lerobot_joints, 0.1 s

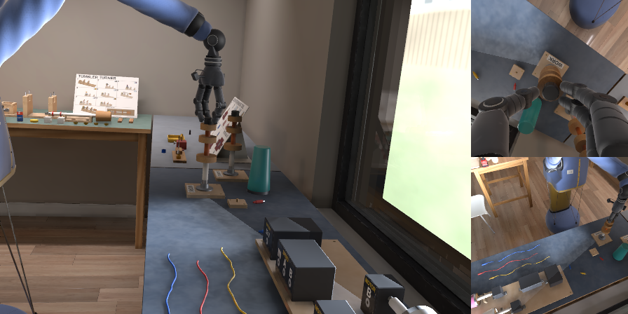R joints 141 4 -147 81 -46 57 45, 874 -58 280, 0 -1 -100, -48 88 -1, 37, tips 0 -30 176, 15 29 178, -15 29 178. Torso joints 507. Base. Camera 684 -1747 529, 17 96 -22, 99 -15 7
{"j1.pos": 140.8, "j2.pos": 3.8, "j3.pos": -147.0, "j4.pos": 81.2, "j5.pos": -46.3, "j6.pos": 56.8, "j7.pos": 44.9, "grip.pos": 24, "thumb_x.pos": 0.0, "thumb_y.pos": -30.3, "thumb_z.pos": 176.2, "index_x.pos": 15.2, "index_y.pos": 28.9, "index_z.pos": 178.5, "middle_x.pos": -15.2, "middle_y.pos": 29.3, "middle_z.pos": 178.1, "t1.pos": 506.8, "forward.pos": 0.0, "left.pos": 0.0, "turn_left.pos": 0.0}

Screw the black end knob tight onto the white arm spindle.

{"j1.pos": 140.4, "j2.pos": 4.2, "j3.pos": -146.0, "j4.pos": 80.9, "j5.pos": -48.0, "j6.pos": 56.4, "j7.pos": 44.0, "grip.pos": 18, "thumb_x.pos": 0.0, "thumb_y.pos": -26.3, "thumb_z.pos": 177.2, "index_x.pos": 15.2, "index_y.pos": 23.4, "index_z.pos": 178.5, "middle_x.pos": -15.2, "middle_y.pos": 24.6, "middle_z.pos": 178.1, "t1.pos": 506.4, "forward.pos": 0.0, "left.pos": -0.1, "turn_left.pos": 0.0}
